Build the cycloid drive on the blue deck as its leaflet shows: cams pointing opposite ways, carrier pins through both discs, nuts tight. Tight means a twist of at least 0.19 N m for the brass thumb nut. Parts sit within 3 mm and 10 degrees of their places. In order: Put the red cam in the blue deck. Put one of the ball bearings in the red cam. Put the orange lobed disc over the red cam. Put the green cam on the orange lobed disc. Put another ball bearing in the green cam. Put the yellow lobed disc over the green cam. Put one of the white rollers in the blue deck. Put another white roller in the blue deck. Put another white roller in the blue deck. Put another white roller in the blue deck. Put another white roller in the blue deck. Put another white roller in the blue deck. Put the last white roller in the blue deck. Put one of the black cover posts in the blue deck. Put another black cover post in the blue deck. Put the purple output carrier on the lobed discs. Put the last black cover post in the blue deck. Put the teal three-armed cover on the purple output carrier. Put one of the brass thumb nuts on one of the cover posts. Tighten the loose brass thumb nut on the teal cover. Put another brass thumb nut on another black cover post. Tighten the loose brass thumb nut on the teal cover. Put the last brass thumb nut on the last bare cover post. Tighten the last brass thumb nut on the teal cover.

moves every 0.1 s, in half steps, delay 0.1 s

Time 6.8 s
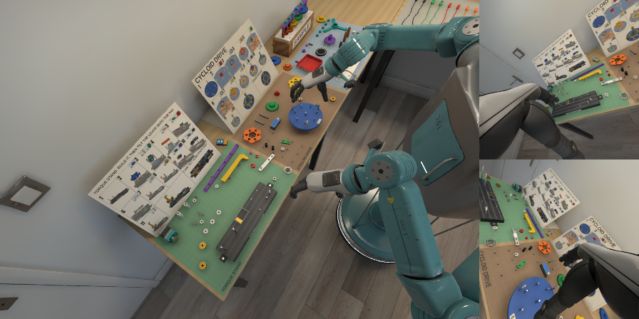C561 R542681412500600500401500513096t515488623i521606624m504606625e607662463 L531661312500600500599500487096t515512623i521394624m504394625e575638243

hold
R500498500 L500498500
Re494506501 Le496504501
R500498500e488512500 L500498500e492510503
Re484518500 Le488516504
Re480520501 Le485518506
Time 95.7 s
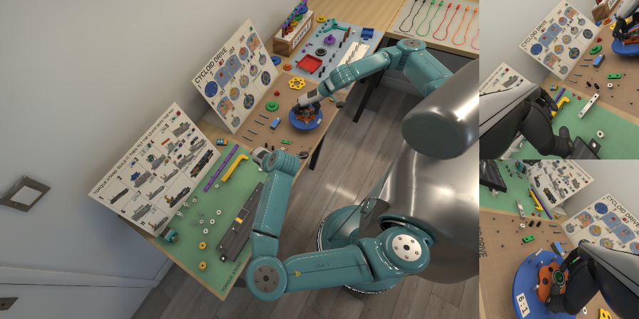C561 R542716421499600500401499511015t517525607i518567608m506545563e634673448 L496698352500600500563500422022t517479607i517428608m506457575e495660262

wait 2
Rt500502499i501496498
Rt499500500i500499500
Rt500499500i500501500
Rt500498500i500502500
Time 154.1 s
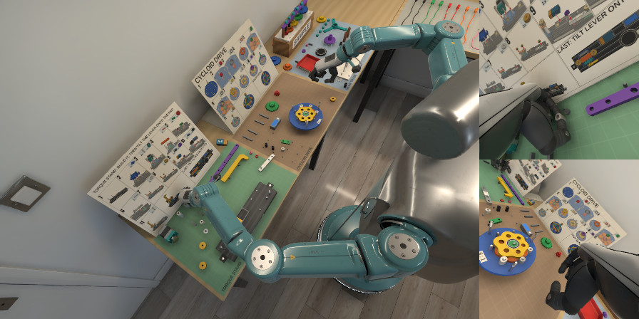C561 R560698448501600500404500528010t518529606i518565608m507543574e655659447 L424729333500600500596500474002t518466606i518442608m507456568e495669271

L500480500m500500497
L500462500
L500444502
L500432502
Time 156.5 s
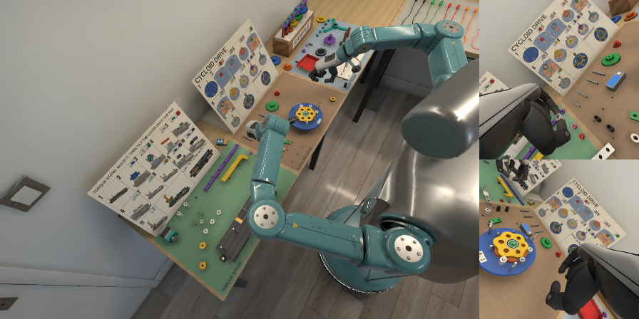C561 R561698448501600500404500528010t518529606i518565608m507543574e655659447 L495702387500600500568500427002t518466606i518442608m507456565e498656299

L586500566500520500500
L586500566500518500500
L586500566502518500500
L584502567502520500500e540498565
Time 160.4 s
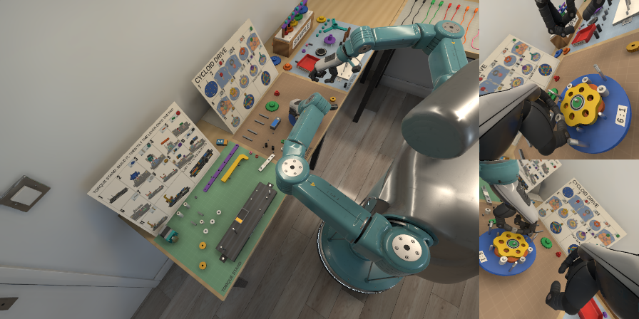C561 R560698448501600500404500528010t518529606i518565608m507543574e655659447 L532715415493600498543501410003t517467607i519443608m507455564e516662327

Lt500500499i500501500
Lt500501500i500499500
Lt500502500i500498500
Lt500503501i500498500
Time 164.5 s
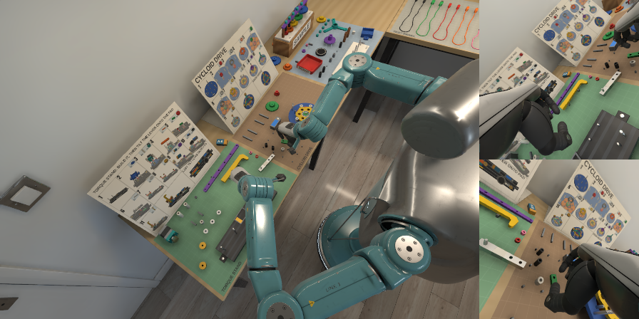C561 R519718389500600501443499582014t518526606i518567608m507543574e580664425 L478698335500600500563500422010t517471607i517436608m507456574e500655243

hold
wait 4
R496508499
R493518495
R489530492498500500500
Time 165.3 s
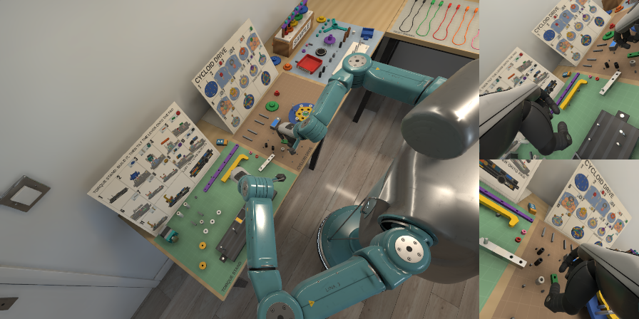C561 R519719389500600501443499582014t518526606i518567608m507543574e580665424 L478698335500600500563500422010t517471607i517436608m507456574e500655243

R486536490
R491536491
R495530495
R498524500
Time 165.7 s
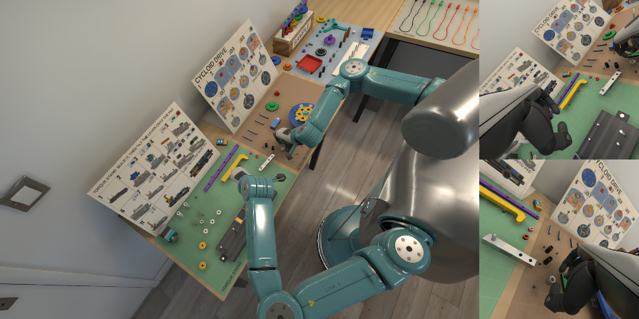C561 R517726387500600500443500582014t518526606i518567608m507543574e579669422 L478698335500600500563500422010t517471607i517436608m507456574e500655243

R500518500
R500510500
R500504500
hold
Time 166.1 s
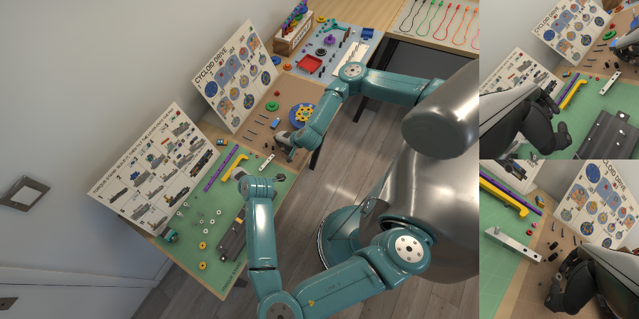C561 R516729387500600500443500582014t518526606i518567608m507543574e579671421 L478698335500600500563500422010t517471607i517436608m507456574e500655243

Rt500503500i500497500
Rt500505500i500495500
Ri500495500
Ri501495500
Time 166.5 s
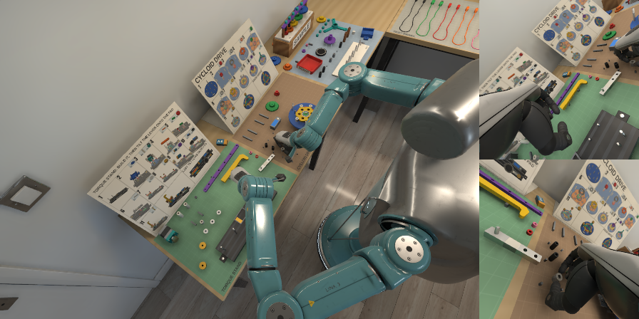C561 R516729387500600500443500582008t518530606i518563608m507543574e579671421 L478698335500600500563500422010t517471607i517436608m507456574e500655243

Rt500502500i501495500
Rt500502500i501495500
Rt500502500i500495500
Rt500502500i500499500
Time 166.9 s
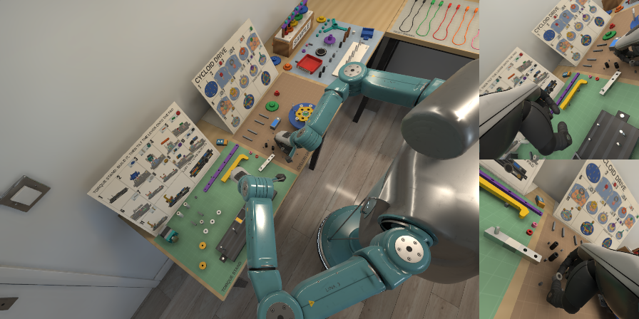C561 R516729387500600500443500582003t518532606i518558608m507543574e579671421 L478698335500600500563500422010t517471607i517436608m507456574e500655243

Rt500501499i500499499m500500499
Ri500498498m500500497
Rt500502499i500496498
Rm500500497
Rm500500497
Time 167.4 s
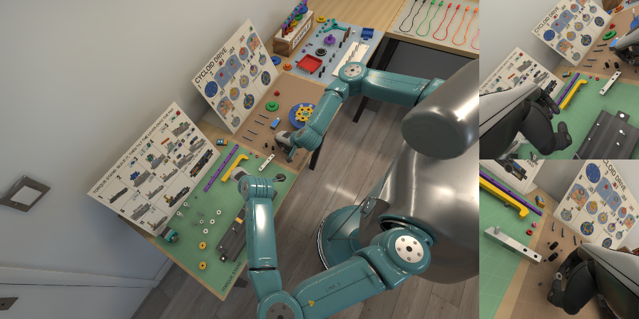C561 R516729387500600500443500582002t518533606i518557608m507543571e579671421 L478698335500600500563500422010t517471607i517436608m507456574e500655243

Rt500502499m500500497
Rm500500497
hold
R500494500m500501498
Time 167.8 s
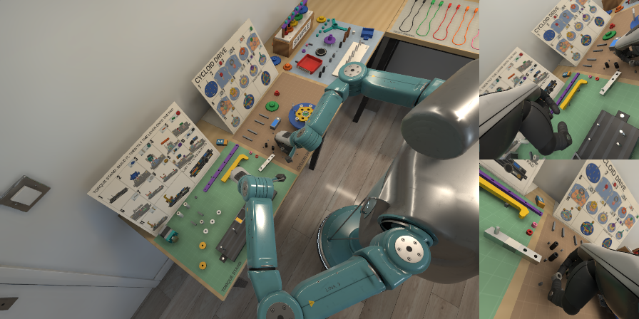C561 R516729387500600500443500582002t518534606i518557608m507543568e579671421 L478698335500600500563500422010t517471607i517436608m507456574e500655243

R500482500e496484501
R500462500
R500444500i501496498m500500499
R500432500t500502499
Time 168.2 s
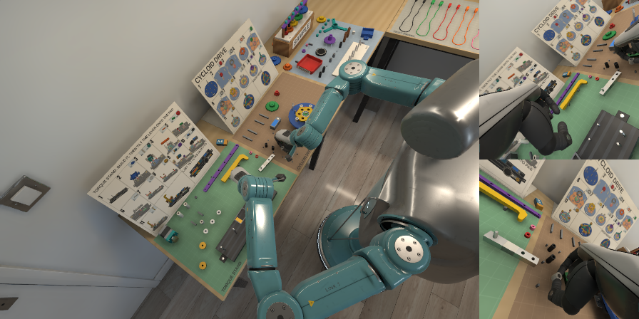C561 R516724387499600500443500582002t518534606i518557608m507544566e578666422 L478698335500600500563500422010t517471607i517436608m507456574e500656243

R500428502500498500500
R503426510500488500500m500500499e510454515
R507426519500472500500
R512440531500456498500
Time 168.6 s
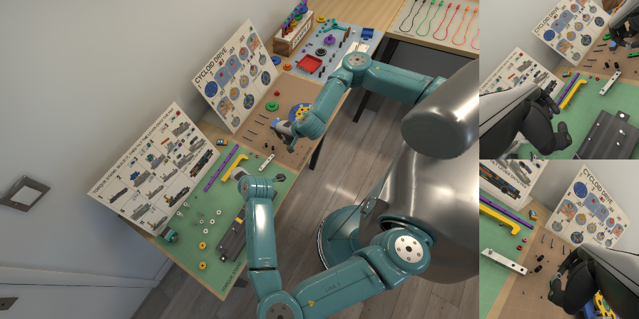C561 R517708388499600500438500578002t518534606i519557608m507544565e581658426 L478698335500600500563500422010t517471607i517436608m507456574e500655243

R516464538500442498500
R514484544500436500500
R517494546500434500500
R516500544500434500500e580502549
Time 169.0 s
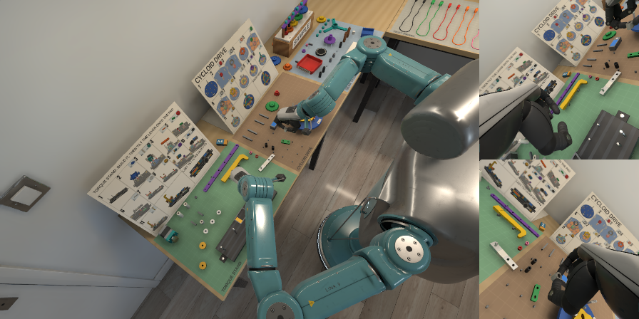C561 R520701397500600500411500546002t518534606i519557608m507544565e597656438 L478698335500600500563500422010t517471607i517436608m507456574e500656243

R516500544500434500500e579502541
R516500544500434500500e571504532
R516500544500434500500
R517502546500434500500
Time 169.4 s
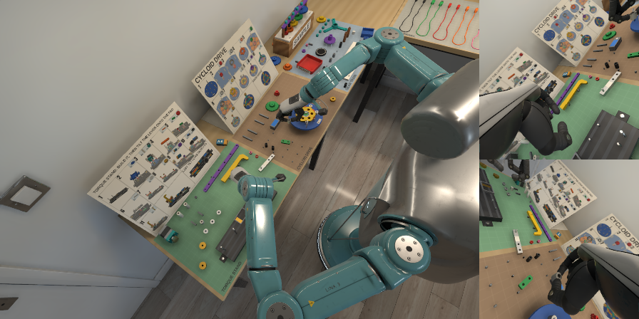C561 R524701406500600500400500500002t518534606i519557608m507544565e611657445 L478698335500600500563500422010t517471607i517436608m507456574e500655243

R517502546500434500500
R516500544500434500500
R516500544500434500500
R516502544500432500500
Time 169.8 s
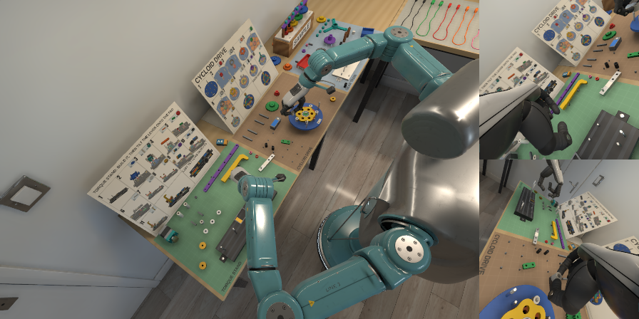C561 R527701415500600500411500454002t518534606i519557608m507544565e616660447 L478698335500600500563500422010t517471607i517436608m507456574e500655243

R516506544500432500500
R514518538500440500500
R510536531500452500500
R509544519502468500500
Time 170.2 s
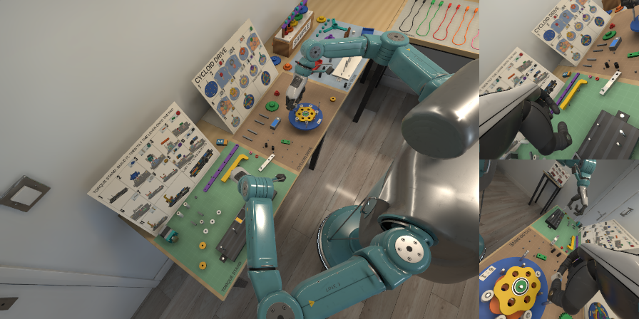C561 R530704424500600499440499420002t518534606i519557608m507544565e612664445 L478698335500600500563500422010t517471607i517436608m507456574e500655243

R503540510
R500526502
R500512500
hold
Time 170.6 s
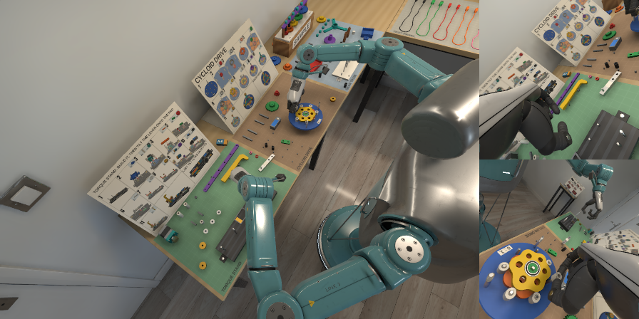C561 R531711426500600500448500415002t518534606i519557608m507544565e611667445 L478698335500600500563500422010t517471607i517436608m507456574e500655243

hold
hold
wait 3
R498502500498498500500
R496506501496496501500
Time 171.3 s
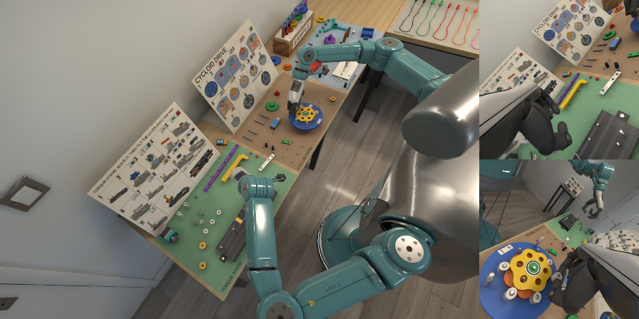C561 R531711426500600500448500415002t518534606i519557608m507544565e611667445 L478698335500600500563500422010t517471607i517436608m507456574e500655243

R496510501494496501500e496500499
hold
R500504502
hold
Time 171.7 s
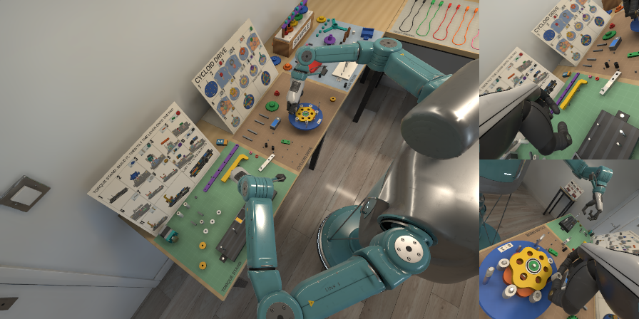C561 R531713426499600497450497414002t518534606i519557608m507544565e610667444 L478698335500600500563500422010t517471607i517436608m507456574e500656243

R500504500
hold
R498504500500500502500
R500506500503500508500
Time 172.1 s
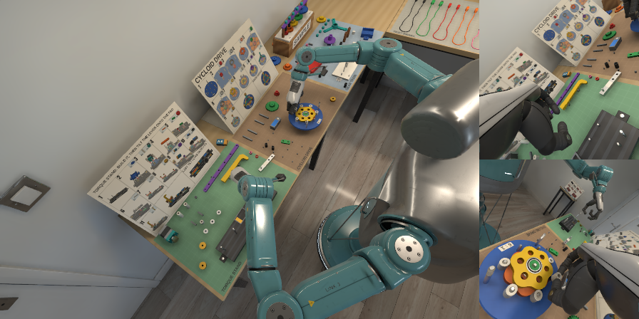C561 R530713426499600497450497414002t518534606i519557608m507544565e610667444 L478698335500600500563500422010t517471607i517436608m507456574e500656243

R502508500503500510500
R502508500
R500510500
R500510500
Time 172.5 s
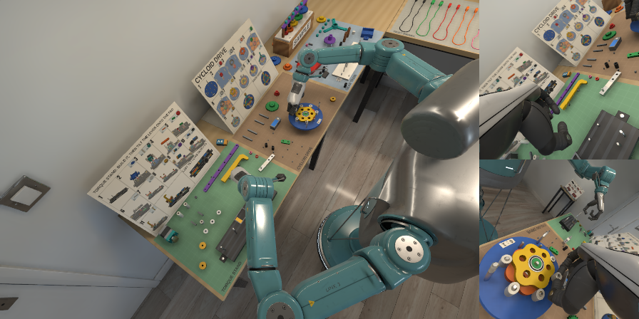C561 R530715426495600499450496414002t518534606i519557608m507544565e613669445 L478698335500600500563500422010t517471607i517436608m507456574e500656243

R500510500
R500510500
R500508500
hold
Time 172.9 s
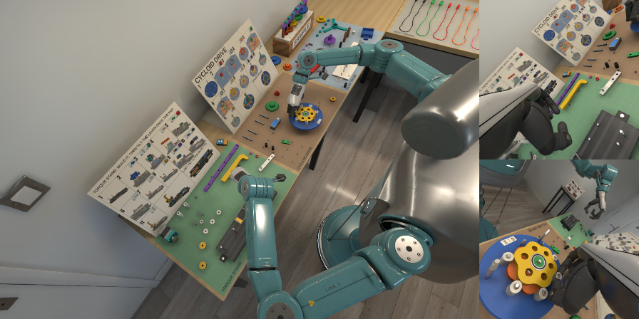C561 R531717426495600499450496414002t518534606i519557608m507544565e613670445 L478698335500600500563500422010t517471607i517436608m507456574e500656243

hold
Ri500497499
Rt500501499i500499499
Rt500499500i500501500
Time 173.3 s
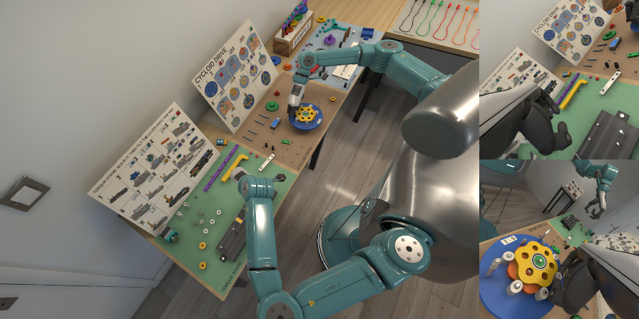C561 R531717426495600499450496414002t518534606i518558608m507544565e613670445 L478698335500600500563500422010t517471607i517436608m507456574e500656243

hold
Rt500497501i500502500
Rt500497501i500502500
Rt500495500i500504499
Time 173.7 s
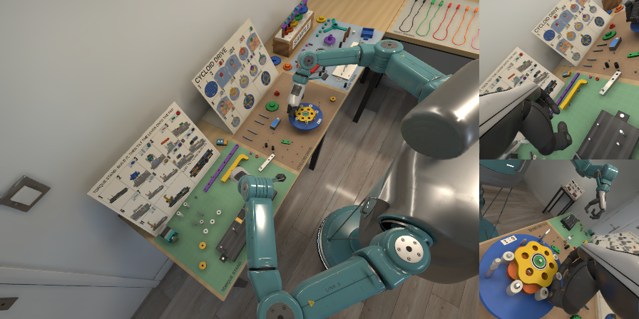C561 R531717426495600499450496414006t518531607i518560608m507544565e613670445 L478698335500600500563500422010t517471607i517436608m507456574e500656243

R500502500t500498499
Ri500502500
hold
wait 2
R500490500 L495500497500494500500t500503500i500497500
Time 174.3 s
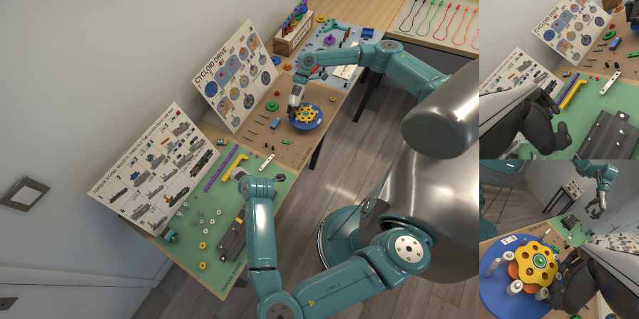C561 R531717426495600499450496414010t518529606i518563608m507544565e613670445 L478698335500600500563500422010t517471607i517436608m507456574e500656243

R500476500 L489502492500484500500
R500458500 L478502485500468500500
R500444500i500501500 L469504478500456500500i500499499
R498434500502500498500i499502500m500499505 L460506473500446500500
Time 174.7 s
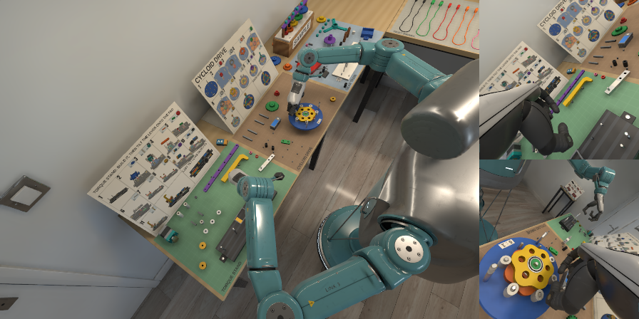C561 R531711426495600499450496414010t518529606i518563608m507544565e612667445 L475698333500600500575500434014t517474607i517433608m507456574e500656243

R500434500501500496500m500500506 L455506470500438500500
R500448500501500494500m500500506 L453506470498436502500
R498466500501500492500m499500505 L453506470498436502500e491494522
R498484500 L455506470500436500500
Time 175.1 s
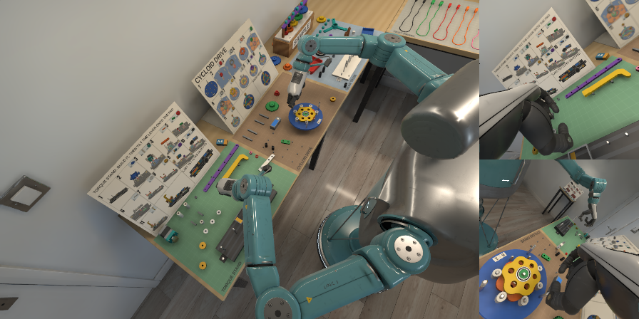C561 R531699426498600500450499414010t518529606i517565608m507544571e610661445 L465700326500600500596500472014t517474607i517433607m507456574e499656247

L453504468500436500500
Rm500500501 L455506470498436500500
L455506470498436500500
L453506470498436502500
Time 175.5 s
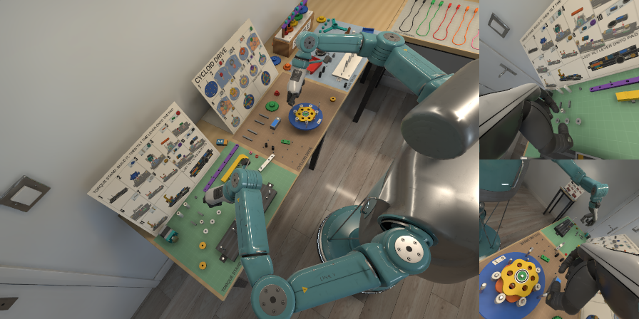C561 R530698426500600500450500414010t518529606i517565608m506543574e609661445 L456701320501600500598499519014t517474607i517433607m507456574e496656254

Ri500499500 L453506468498438502500e490498542
L453508470500438500500e492498542
L455512470500438500500e492502544
L458526472498440500500
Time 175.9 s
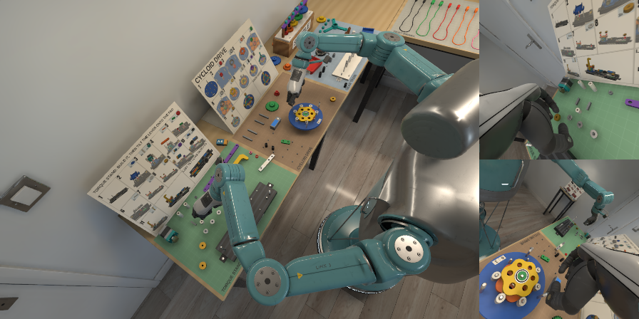C561 R530698426500600500450500414010t518529606i517565608m506543574e609661445 L446702314501600500579499561014t517474607i517433607m507456574e495656263

L462540473498446502500
L475554483500464502500
L489560492500484502500
L498552498
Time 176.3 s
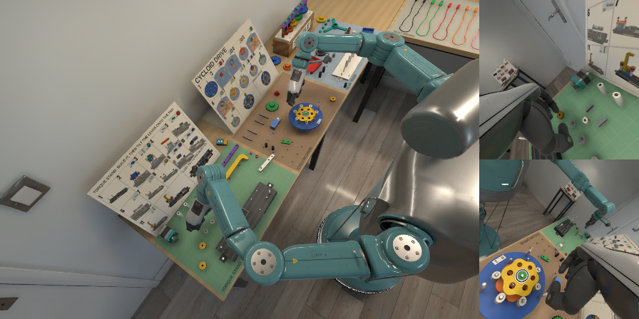C561 R530698426500600500450500414010t518529606i517565608m506543574e609661445 L439711309501600500556500583014t517474607i517433607m507456574e494661270

L500536500
L500518500
hold
hold
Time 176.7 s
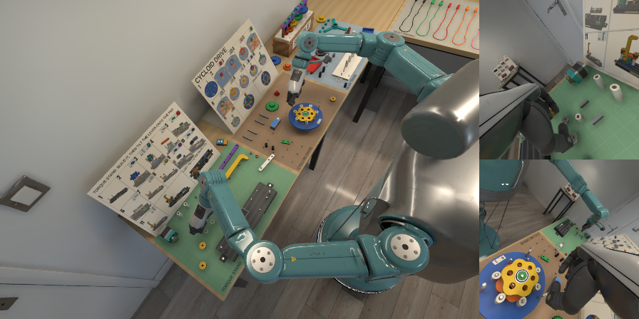C561 R530698426500600500450500414010t518529606i517565608m506543574e609661445 L439718309500600500555500583014t517474607i517433607m507456574e494664270

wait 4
L494508503
L489516506
L481528511
L480536513
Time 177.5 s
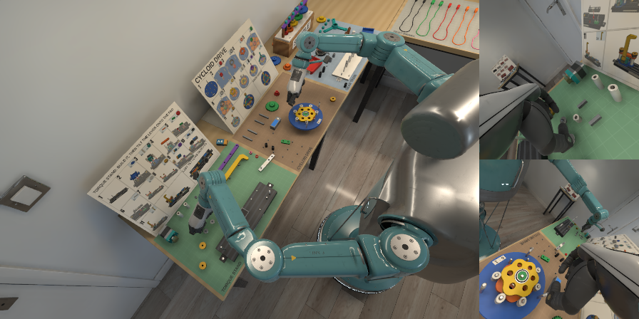C561 R530698426500600500450500414010t518529606i517565608m506543574e609661445 L437720310500600500555500583014t517474607i517433607m507456574e494665273

L485536508
L492530503500500500500
L496524503
L498518502
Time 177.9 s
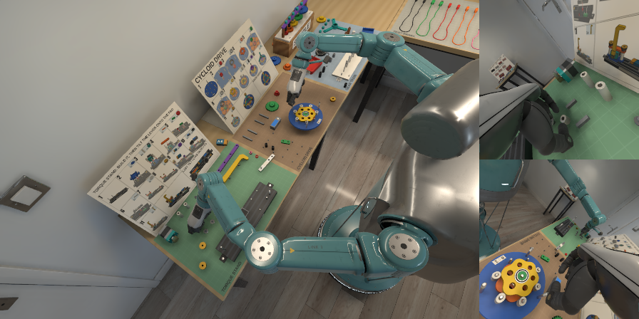C561 R530698426500600500450500414010t518529606i517565608m506543574e609661445 L435727311500600500555500583014t517474607i517433607m507456574e495669277

L500510500
hold
hold
hold
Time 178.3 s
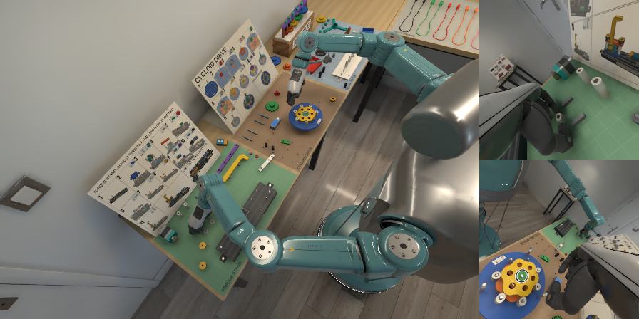C561 R530698426500600500450500414010t518529606i517565608m506543574e609661445 L435729311500600500555500583014t517474607i517433607m507456574e495669277

Lt500495500i500504501
hold
Li500505500
Li501506500
Lt500499500i501506500
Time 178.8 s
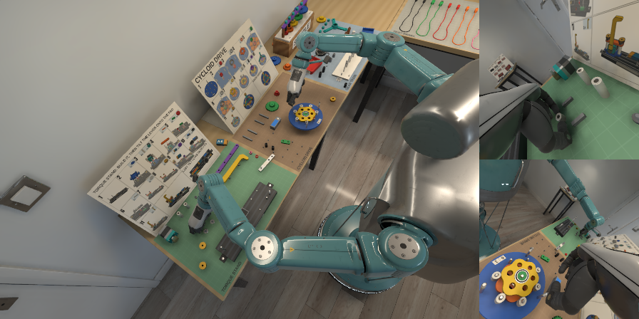C561 R530698426500600500450500414010t518529606i517565608m506543574e609661445 L435729311500600500555500583007t517469607i518437608m507456574e495669277

Lt500498500i500505500
Lt500497500i500506500
Lt500501499i500501499
Lt501499498i501502498m500500498
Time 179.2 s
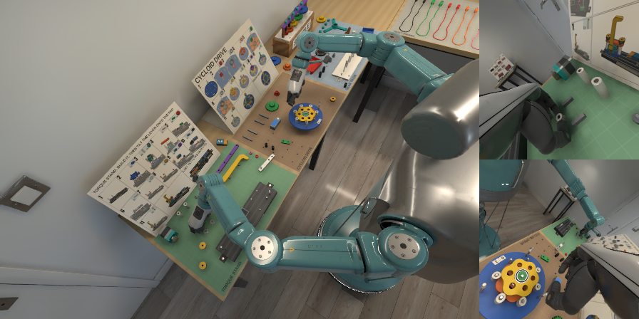C561 R530698426500600500450500414010t518529606i517565608m506543574e609661445 L435729311500600500555500583003t517468607i518443609m507456574e495669277

Lm500500497
Lt501497499i501503499m500500497
Lt500498500i500503499m500500497
Lm500500497
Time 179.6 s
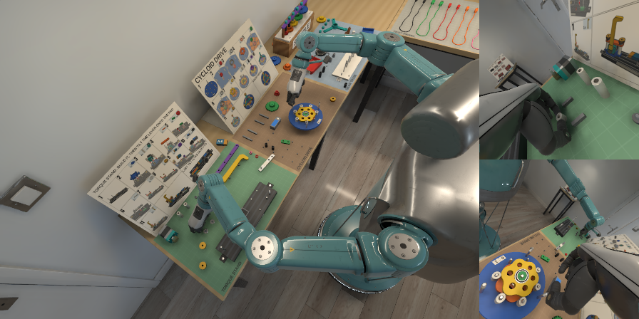C561 R530698426500600500450500414010t518529606i517565608m506543574e609661445 L435729311500600500555500583003t518467606i519443608m507456571e495669277

Lm500500497
Lm500500497
hold
L500490500t500498499e498488500
